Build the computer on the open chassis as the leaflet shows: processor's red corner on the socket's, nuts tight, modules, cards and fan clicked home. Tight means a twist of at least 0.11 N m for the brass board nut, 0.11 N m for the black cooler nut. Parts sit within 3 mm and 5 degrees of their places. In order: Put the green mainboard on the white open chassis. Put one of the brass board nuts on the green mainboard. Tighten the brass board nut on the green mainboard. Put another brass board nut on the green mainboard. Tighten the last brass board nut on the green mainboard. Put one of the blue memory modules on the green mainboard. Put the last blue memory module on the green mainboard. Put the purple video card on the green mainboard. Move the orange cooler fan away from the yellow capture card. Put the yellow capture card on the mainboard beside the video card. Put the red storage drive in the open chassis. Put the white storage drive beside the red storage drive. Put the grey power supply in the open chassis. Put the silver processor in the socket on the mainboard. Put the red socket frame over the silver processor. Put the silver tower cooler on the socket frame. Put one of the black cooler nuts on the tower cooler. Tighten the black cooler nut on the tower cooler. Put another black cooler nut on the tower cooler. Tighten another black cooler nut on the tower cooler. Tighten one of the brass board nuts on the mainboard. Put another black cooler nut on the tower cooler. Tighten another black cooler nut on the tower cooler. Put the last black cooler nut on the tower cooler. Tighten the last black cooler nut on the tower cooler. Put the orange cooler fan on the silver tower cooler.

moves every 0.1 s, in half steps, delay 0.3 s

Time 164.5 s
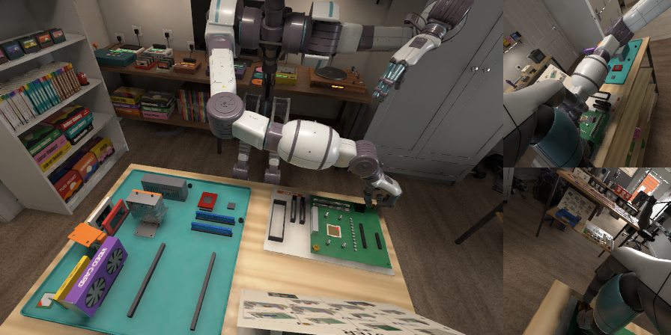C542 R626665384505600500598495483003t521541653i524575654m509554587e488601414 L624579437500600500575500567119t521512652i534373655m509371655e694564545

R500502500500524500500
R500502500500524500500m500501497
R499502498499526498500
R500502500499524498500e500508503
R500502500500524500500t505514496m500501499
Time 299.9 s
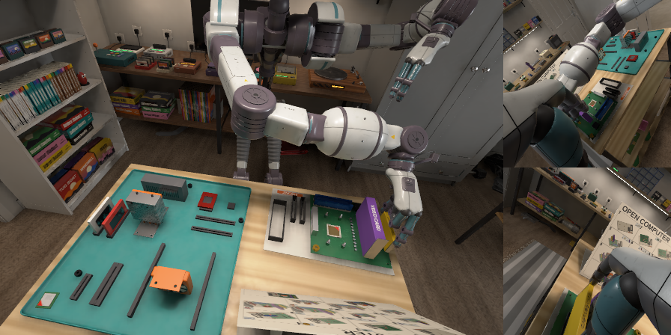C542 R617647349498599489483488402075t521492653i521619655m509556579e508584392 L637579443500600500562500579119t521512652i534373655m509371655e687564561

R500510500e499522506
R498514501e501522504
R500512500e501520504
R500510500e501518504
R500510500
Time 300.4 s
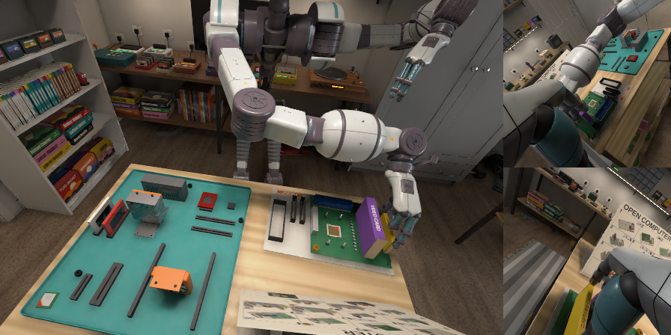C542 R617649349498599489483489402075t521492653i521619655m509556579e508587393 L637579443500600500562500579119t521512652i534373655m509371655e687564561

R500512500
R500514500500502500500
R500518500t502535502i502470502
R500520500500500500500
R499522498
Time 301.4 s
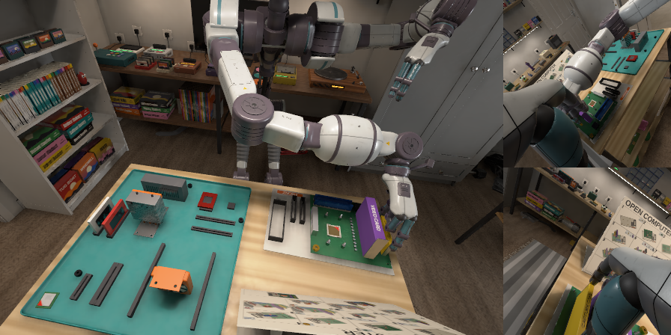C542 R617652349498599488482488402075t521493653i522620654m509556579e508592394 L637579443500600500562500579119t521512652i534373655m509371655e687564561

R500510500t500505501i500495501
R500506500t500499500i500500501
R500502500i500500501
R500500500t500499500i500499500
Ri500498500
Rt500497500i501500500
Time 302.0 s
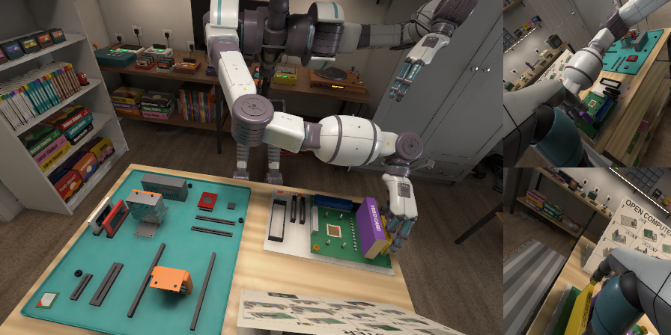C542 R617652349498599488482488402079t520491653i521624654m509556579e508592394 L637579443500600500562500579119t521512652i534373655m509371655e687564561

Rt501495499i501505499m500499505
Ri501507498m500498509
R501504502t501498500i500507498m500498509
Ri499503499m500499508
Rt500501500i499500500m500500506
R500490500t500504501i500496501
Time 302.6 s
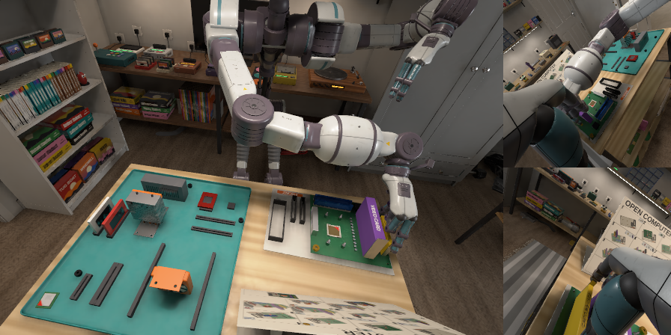C542 R617652349498599488482488402086t521485652i522628653m509555583e508592394 L637579443500600500562500579119t521512652i534373655m509371655e687564561

R500472500t500507502i500493502e499480493
R496450501t500503501i500497501e494468490
R487432500e487464487
R472426500e472464485
R452434501503500500500e452470480
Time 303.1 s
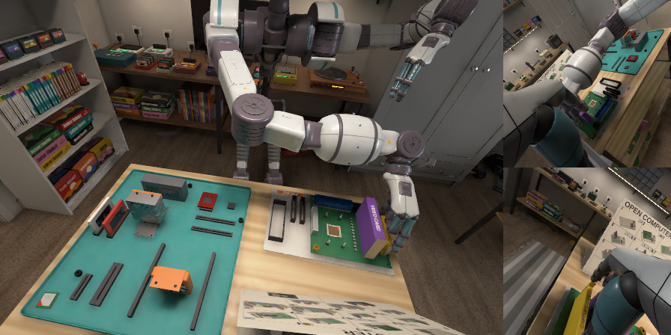C542 R617650349498599488482488402081t521488652i522626654m509554592e508590393 L637579442500600500562500579119t521512652i534373655m509371655e687564561

R429448502e430478478
R408460502e408486480
R395474502503500500500e396492485
R389486504e392496489
R387496506504500502500e391500495
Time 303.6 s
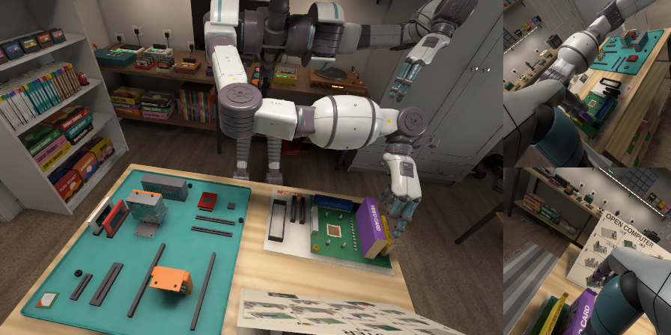C542 R607632349498599489483489402080t522490653i521626654m509554592e497581389 L637579443500600500562500579119t521512652i534373655m509371655e687564561

R389500504e389502501
R389500504504500502500e389500507
R389502504e388500513
R388504503503500500500e389500517
R386502504503500500500e389500523
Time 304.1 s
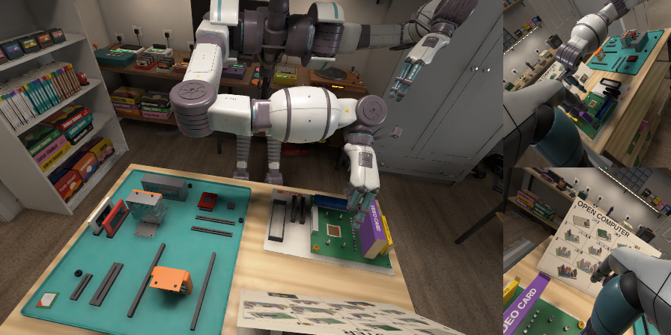C542 R575628350498599490483490402080t522490653i521626654m509554592e462580387 L637579443500600499562501579119t521512652i534373655m509371655e687564562

R387504506506500501500e389498530
R389500504e392494536
R389502504e393494540
R389502504503500500500e395494546
R390500503503500500500e397492552
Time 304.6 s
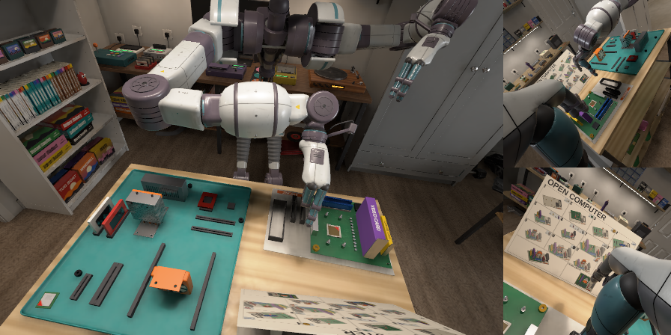C542 R548628352499600492483492402080t522490653i521626654m509554592e438580392 L637579443500600499562501579119t521512652i534373655m509371655e687564561

R389498504e400490558
R389502504503500500500e402490564
R389500504503498500500e404488570
R389500504503498500500e408486574
R389500504503500500500e414486577
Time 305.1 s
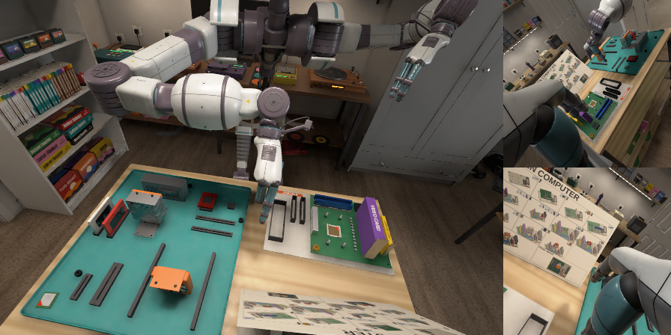C542 R518629353499600494484493402080t522490653i521626654m509554592e409578405 L637579443500600500562500579119t521512652i534373655m509371655e687564562

R390498503503500500500e422486581
R389500504503500500500e424484587
R390502506e428482589
R390502506503500500500e434482589
R389500504e441484591
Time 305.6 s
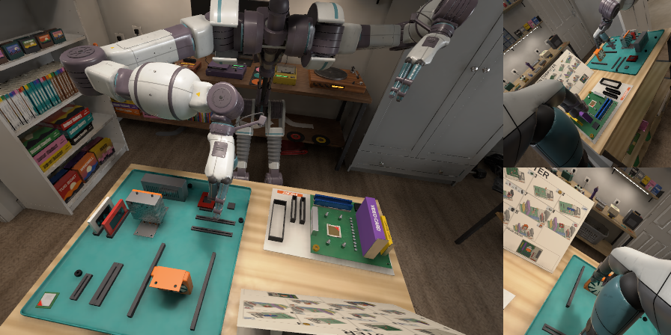C542 R488629354499600496485496401080t522490653i521626654m509554592e385575426 L637579443500600500562501579119t521512652i534373655m509371655e687564561

R388498503502500499500e448480590
R389500504502500499500
R390500506502500499500
R389498504502500499500
R389504504503500500500
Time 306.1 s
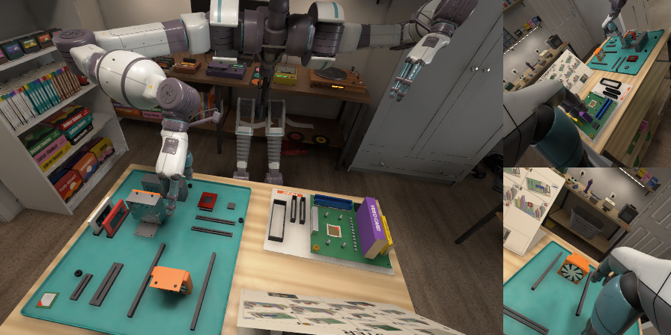C542 R458629355499600498485497401080t522490653i521626654m509554592e367570450 L637579443500600500562500579119t521512652i534373655m509371655e687564561

R390510503
R390516503
R397530505502500499500
R404548504
R424564503
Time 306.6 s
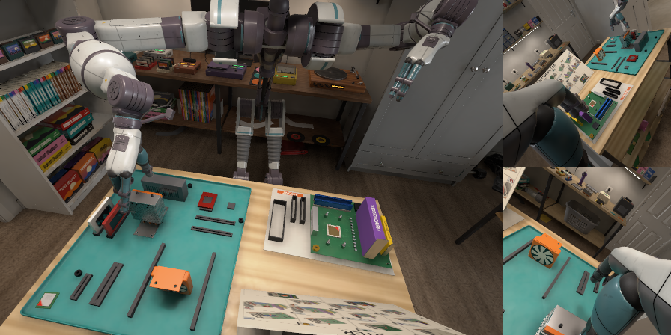C542 R428630357499600499485499401080t522490653i521626654m509554592e359566473 L637579443500600500562500579119t521512652i534373655m509371655e687564561

R450570503500500500500
R474562501
R490544501
R497526500
hold
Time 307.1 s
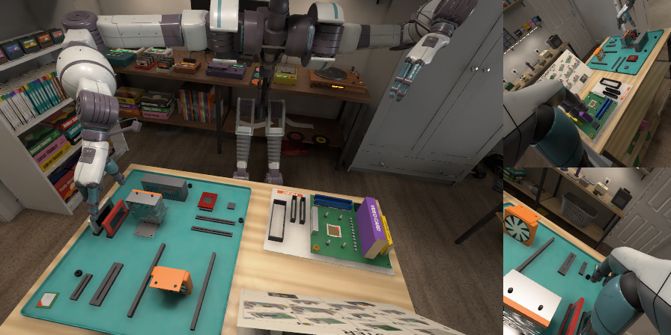C542 R406643358500600501486501401080t522490653i521626654m509554592e356565484 L637579443500600500562500579119t521512652i534373655m509371655e687564561

hold
hold
hold
R502512499
R502524499501500502500
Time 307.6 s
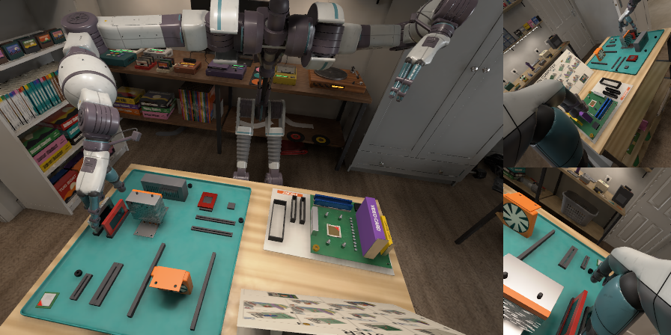C542 R405649358500600500486500401080t522490653i521626654m509554592e356566483 L637579443500600500562500579119t521512652i534373655m509371655e687564561

R500534500e503502487
R499536498
R500528497
R500522500
R500510500
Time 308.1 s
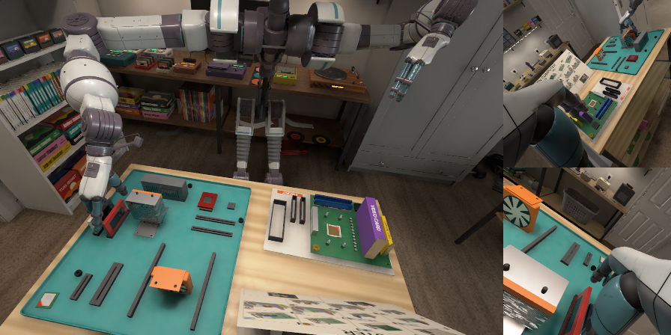C542 R405655358499600501486501401080t522490653i521626654m509554592e356567482 L637579443500600500562500579119t521512652i534373655m509371655e687564561

hold
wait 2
Rt500505501i500494501
R498498501t500506501i500492501
Rt500506500
Ri500496500
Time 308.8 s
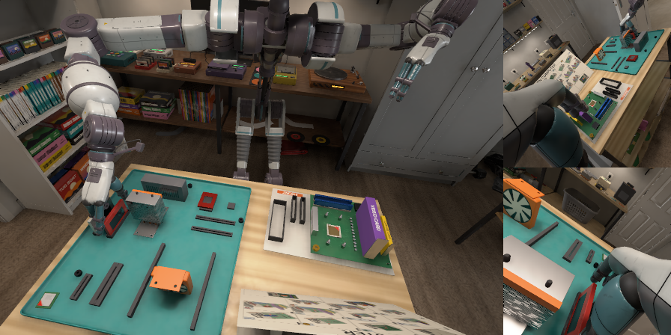C542 R405659357499600501486501401080t522490653i521626654m509554592e357568480 L637579443500600500562500579119t521512652i534373655m509371655e687564561

Rt500503500i500496500
Rt500504500i500496500
Rt500505500i500496500
Rt500504500
Rt500511501i501489501m500500497
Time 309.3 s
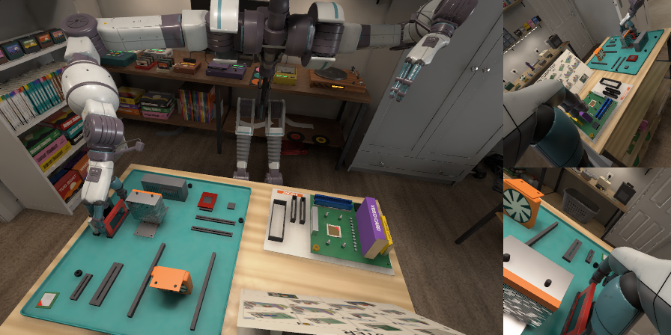C542 R405658358499600501486501401067t522498653i522616655m509554592e357568481 L637579443500600500562500579119t521512652i534373655m509371655e687564561

Rt500519502i501480502m500499496
R501494502t500522501i501478501
R501484502t500523501i501477501m500500496
R500480500m500500496
R499480498i502477500m500500496
R499484498m500500496
hold
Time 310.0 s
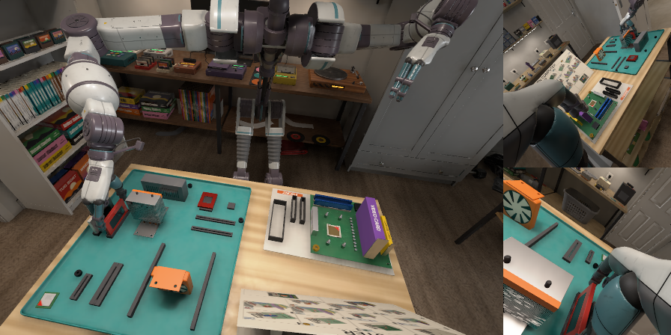C542 R405657358499600501486501401063t521500654i521614655m509553588e357567481 L637579442500600500562500579119t521512652i534373655m509371655e687564561

Rt501523500m500500496
hold
Rm500501497
R500490500
R500472500
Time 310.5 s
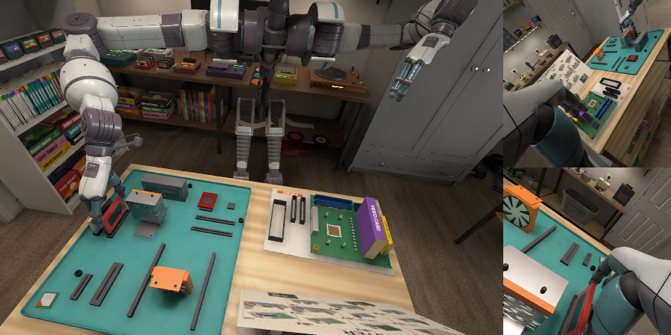C542 R405654358499600501486501401064t521500653i522614655m509554582e356567482 L637579443500600500562500579119t521512652i534373655m509371655e687564561

R503446500t502523501i501478500m500501499
R506420501500502500500
R515402503
R527398504
R546404506
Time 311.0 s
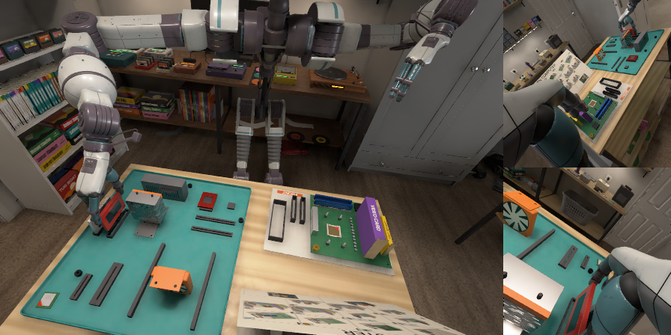C542 R405646357499600501485501401064t522500653i522614655m509555579e356565484 L637579442500600500562500579119t521512652i534373655m509371655e687564561

R563416507
R583434509
R597452510e510498450
R604470512e514498442
R608484514e519502432
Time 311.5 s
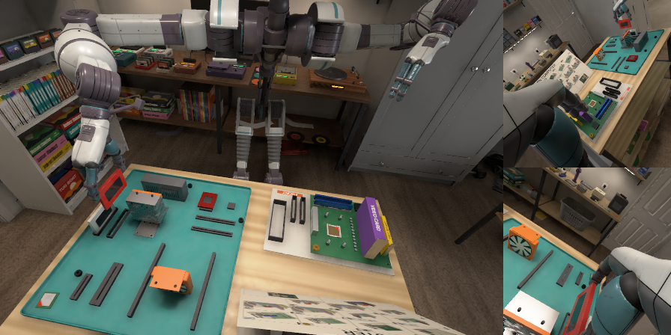C542 R414623359499600500485500401065t522500653i521614655m509556579e356563483 L637579443500600500562500579119t521512652i534373655m509371655e687564561

R611496514
R610500513
R607498512500502500500
R608500514e538508414
R611500514e544506409
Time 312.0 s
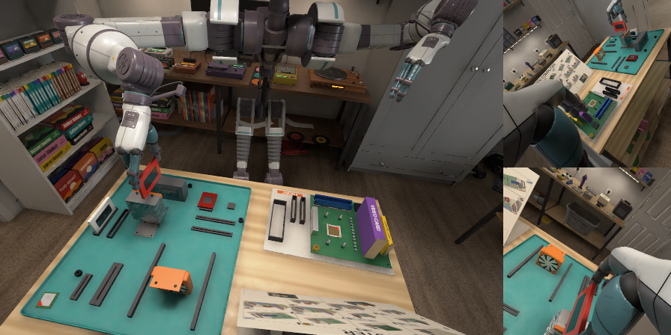C542 R442615362499600501485500401065t522500653i521614655m509556579e360564467 L637579443500600500562500579119t521512652i534373655m509371655e687564561

R611500514e551508405
R611502514t500523501e560512403
R608498511e562508406
R608500514e572508406
R609502515500500500500e579510408
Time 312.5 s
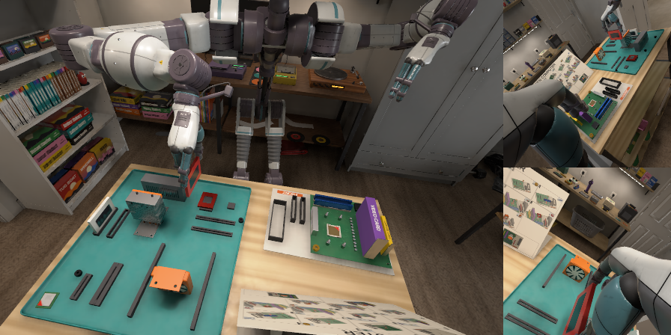C542 R471615366499600500484500401065t522500653i521614655m509556579e371567443 L637579443500600500562500579119t521512652i534373655m509371655e687564561

R609498515e585508411
R608500514e593506415
R608500514e597506419
R610498513e603506424
R611502514e608500430
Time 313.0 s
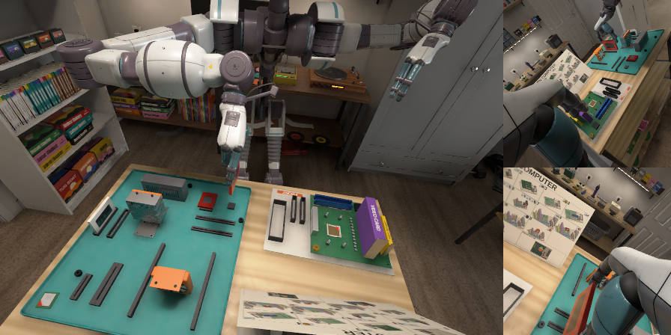C542 R501615370499600500483500401065t522499653i521614655m509556579e392569418 L637579443500600500562500579119t521512652i534373655m509371655e687564561

R609502515500502500500e608464436
R608508514e606434443
R605520514e605458451
R598536514e601502462
R588556512e591532471
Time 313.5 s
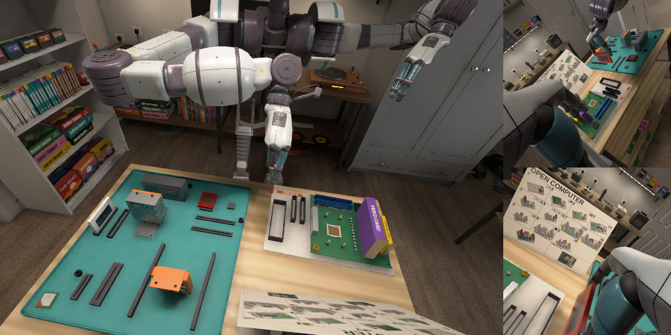C542 R530615374499600500483500401065t522499653i521614655m509556579e420567398 L637579442500600500562500579119t521512652i534373655m509371655e687564561

R572574508e576544481
R550592507499500498500e554556489
R532590504e531554497
R515584503e515550503
R504566502e504536505
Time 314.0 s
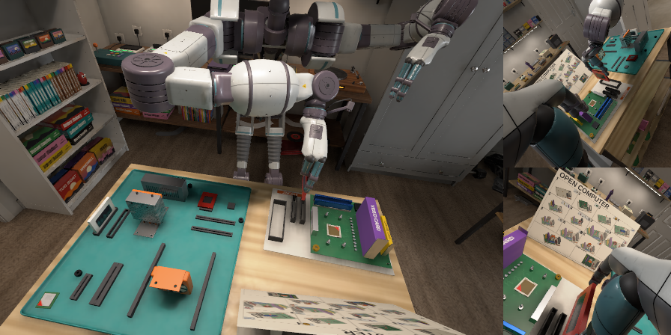C542 R555628377498600500482500402065t522499653i521614655m509556579e446567388 L637579443500600500562500579119t521512652i534373655m509371655e687564561

R498548501e498526504
R497526500e497514503
hold
hold
hold
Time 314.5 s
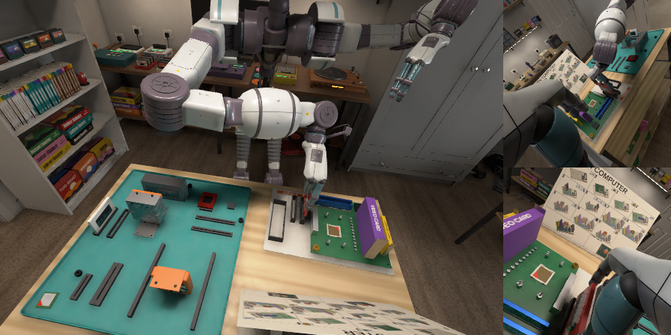C542 R560648378499600500482500402065t522499653i521614655m509556579e452578388 L637579443500600500562500579119t521512652i534373655m509371655e687564561

R500502500
R500508500
R500510500
R498510501502498499500
R498510501
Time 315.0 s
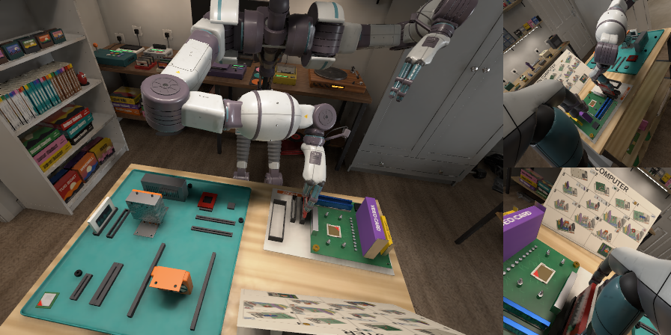C542 R560649377499600499482499402065t522499653i521614655m509556579e452579388 L637579443500600500562500579119t521512652i534373655m509371655e687564561

R500512500
R500512500
R500510500
R500510500
R500510500
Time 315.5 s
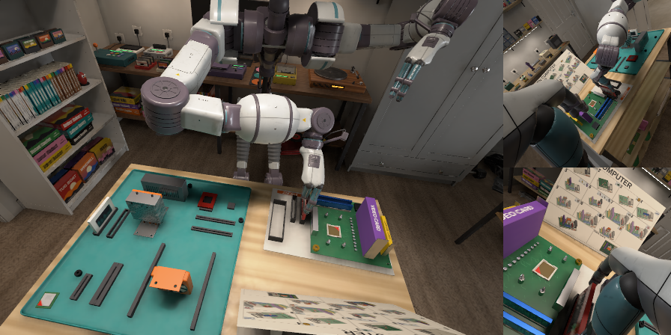C542 R560652378500600500483500401065t522499653i521614655m509556579e451581389 L637579443500600500562500579119t521512652i534373655m509371655e687564561

R500512500t499523501
R500512500
R500510500e504500499
R500508500
R500506500
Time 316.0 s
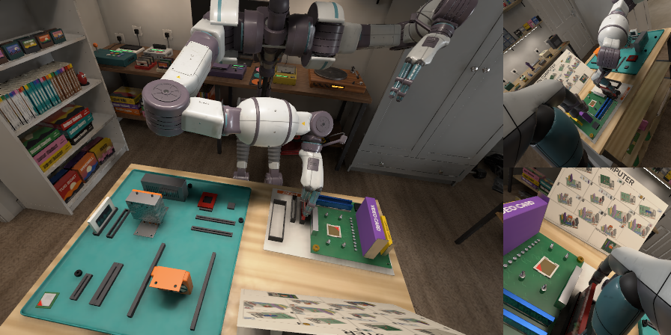C542 R560655378500600500483500401065t521499653i521614655m509556579e451583389 L637579443500600500562500579119t521512652i534373655m509371655e687564561

hold
hold
Rt502521501i502480501
Rt501509501i501491501
Rt500499500i499500500
Ri499500500
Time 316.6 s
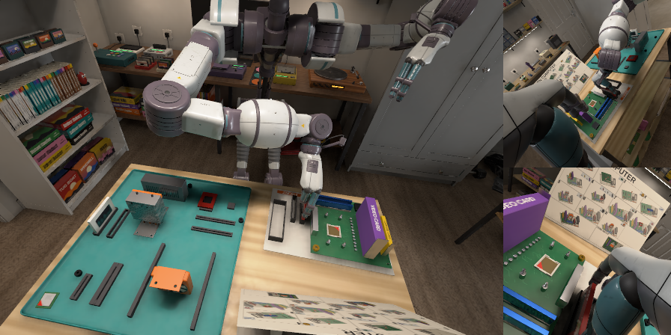C542 R560657378500600500483500401065t520499653i521614655m509556579e451584389 L637579443500600500562500579119t521512652i534373655m509371655e687564561

Ri500501500
Rt499500500
Rt500499500i501502500
Rt500495500i500507500m500499502
Rt501491499i500510499m500499507
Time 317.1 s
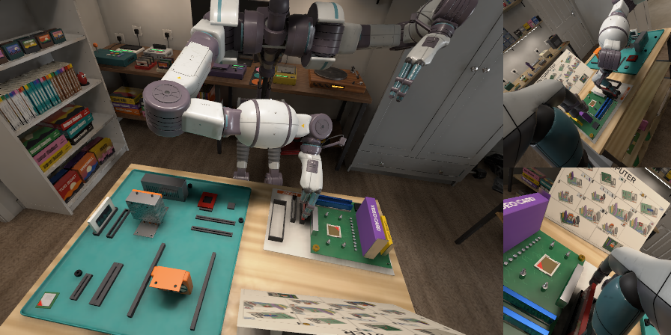C542 R560657378500600500483500401068t521497653i521615655m509556579e451584389 L637579443500600500562500579119t521512652i534373655m509371655e687564561

Rt501493500i500508499
Rt501497500m500500508
Rm500500507
Rm500500506
Rm500500504
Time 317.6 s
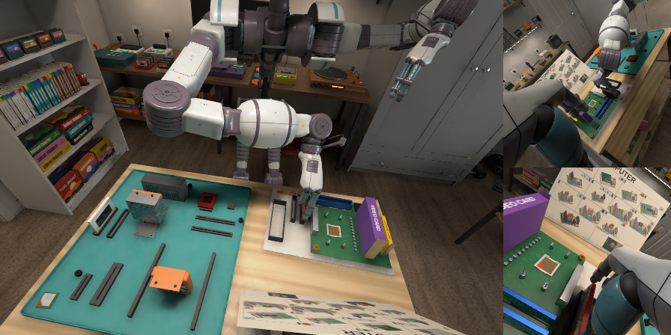C542 R560657378500600500483500401081t521489652i521626654m509554585e451584389 L637579443500600500562500579119t521512652i534373655m509371655e687564561

hold
hold
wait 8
R500482500
R497462500
R489442499e487464497
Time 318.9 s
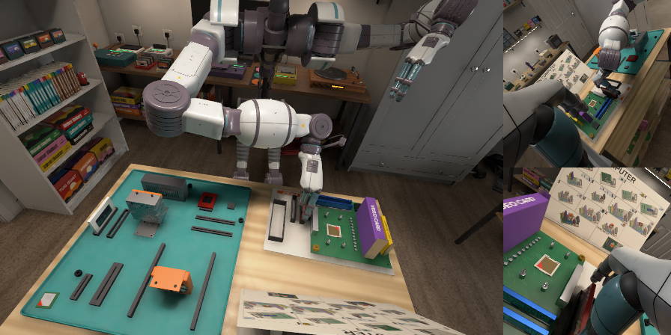C542 R559657378500600500483500401081t521489653i522627654m509554592e451584389 L637579443500600500562500579119t521512652i534373655m509371655e687564561

R475432498e473456499
R454436494e453458506
R435452494e433468514
R416466490e413472523
R402478488e398476533
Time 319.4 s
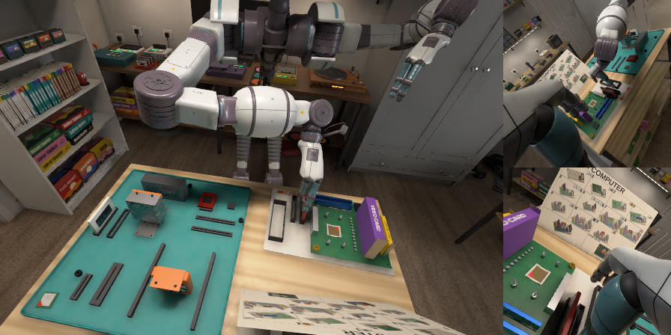C542 R556644377500600500483500401081t521489653i522627654m509554592e448577389 L637579443500600500562500579119t521512652i534373655m509371655e687564561

R393486488e393482543
R393492488e392484551
R393498488e394488557
R394498489e396488563
R394502489e399490569
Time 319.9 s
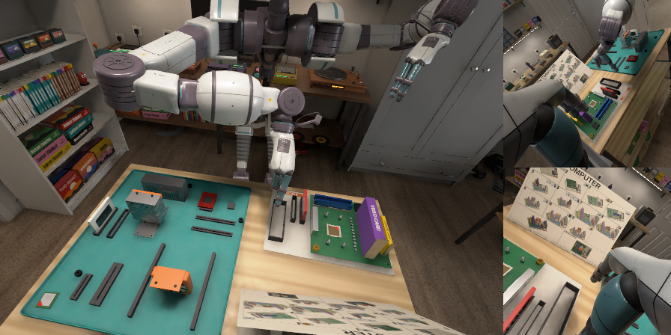C542 R531637374500600500483500401081t521489653i522627654m509554592e423570396 L637579443500600500562500579119t521512652i534373655m509371655e687564561

R393498488e402488576
R393500488e406488581
R393500488e408490587
R393502488500500500500e417492591
R393500488e422492594
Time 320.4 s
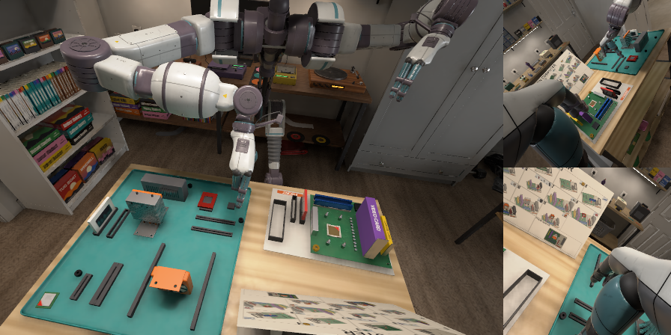C542 R502637371500600500483500401081t521489653i522627654m509554592e395567414 L637579442500600500562501579119t521512652i534373655m509371655e687564561

R393500488e430492595
R393500488500500500500e438490594
R393498488
R392500489
R392500489
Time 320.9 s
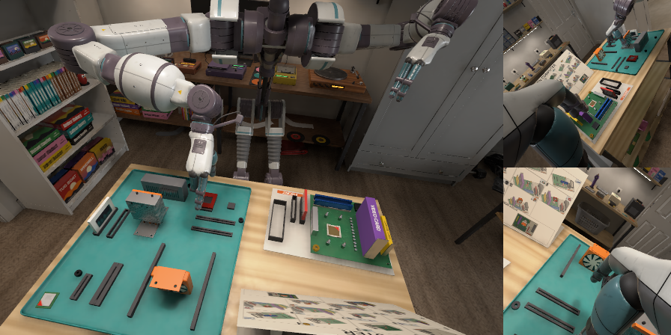C542 R473637368500600500484500401081t521489653i522627654m509554592e374565439 L637579443500600500562500579119t521512652i534373655m509371655e687564561

R394500489500498500500
R393500488e471494581
R393500488e476490575
R393500488
R394502489
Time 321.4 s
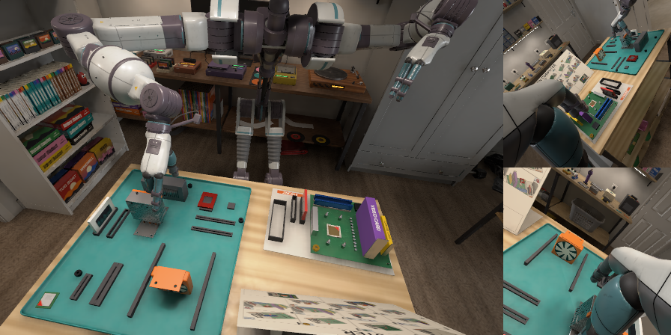C542 R444637365500600501485501401081t521489653i522627654m509554592e361564463 L637579443500600500562500579119t521512652i534373655m509371655e687564561

R393504488
R393508488
R396516488
R402526488
R420538491
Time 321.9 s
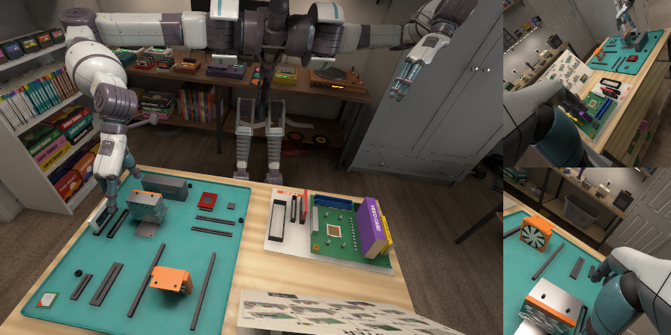C542 R415638362500600501485501401081t521489653i522627654m509554592e356563482 L637579443500600500562500579119t521512652i534373655m509371655e687564561

R442546493
R469540497
R489530499
R497516500
hold
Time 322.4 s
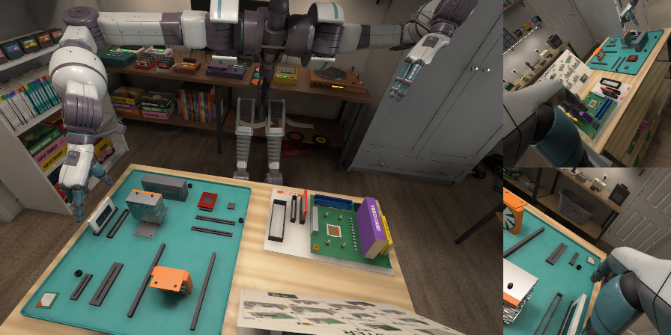C542 R394647359501600501485501401081t521489653i522627654m509554592e355563489 L637579443500600500562500579119t521512652i534373655m509371655e687564561

hold
hold
R502512499
R502524499
R502534499
R502534499
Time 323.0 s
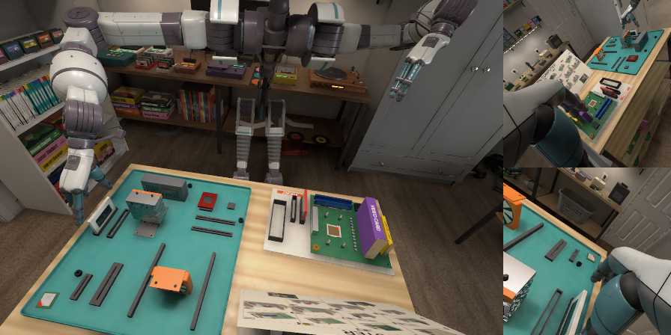C542 R393650359500600501485501401081t521489653i522627654m509554592e355564488 L637579443500600500562500579119t521512652i534373655m509371655e687564561

R500528500
R500520500
hold
R500502500
hold
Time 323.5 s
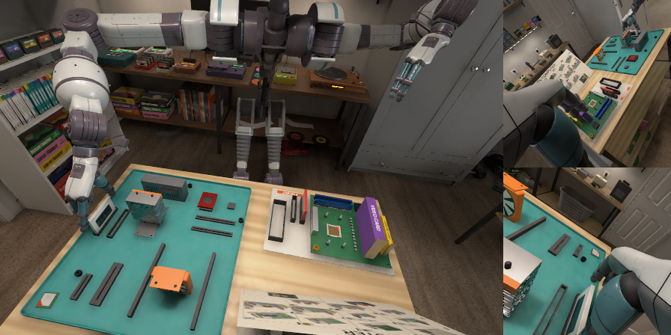C542 R394657359500600501485501401081t521489653i522627654m509554592e356565486 L637579442500600500562500579119t521512652i534373655m509371655e687564561

hold
Rt500504501i500494501
R498500501t500506501i500492501
hold
Rt500503500i500496500
Rt500502500i500496500
Rt500503500i500496500
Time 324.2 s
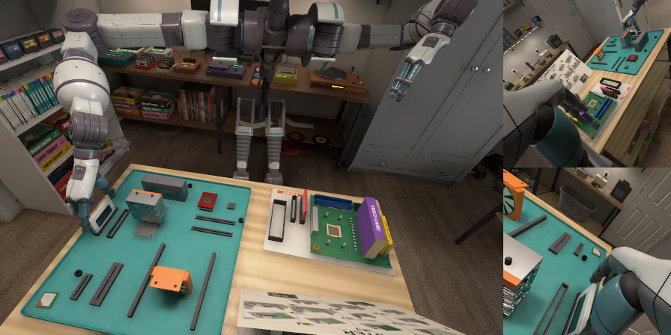C542 R394658359500600501485501401075t522493654i522621655m509554592e356565486 L637579443500600500562500579119t521512652i534373655m509371655e687564561

Ri500496500
Rt500498500i499500500
Rt500506501i500492501m500500499
Rt500515502i501484501m500499496
Rt500522502i501478501
Rm500500496
R500494500t500521501i501479500m500500496
R500484500t501521501m500500496
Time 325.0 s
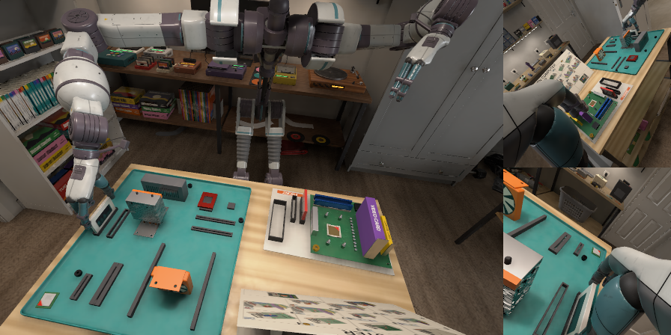C542 R394658359500600500485501401065t522498654i521613655m509554590e356565486 L637579443500600500562500579119t521512652i534373655m509371655e687564561

R500478500m500500496
R500478500m500500496
R500484500
Rm500500496
hold
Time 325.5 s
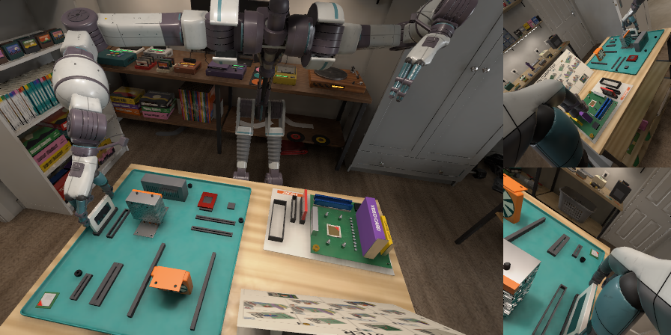C542 R393655359500600500485500401065t522498654i521613655m509554583e355564487 L637579443500600500562500579119t521512652i534373655m509371655e687564561

hold
R500482500m500502499
R501458502
R504428502
R510408502
